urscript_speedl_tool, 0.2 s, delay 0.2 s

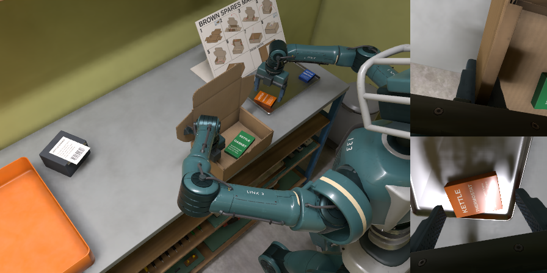R 255 1076 1066, -3 100 0, 84 2 -55, 93. L 16 1068 718, 1 100 1, 74 -1 68, 9. Base. Camera 1131, 0 79 62, 100 -1 0

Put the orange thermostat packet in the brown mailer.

speedl(in_tool([0.000, 0.002, 0.062, 0.00, 0.00, 0.00]), a=5) # right
rq_move(40) # right
speedl(in_tool([0.000, 0.000, 0.000, 0.00, 0.00, 0.00]), a=5) # left
rq_move(245) # left
set_base([0.000, 0.000, 0.00])
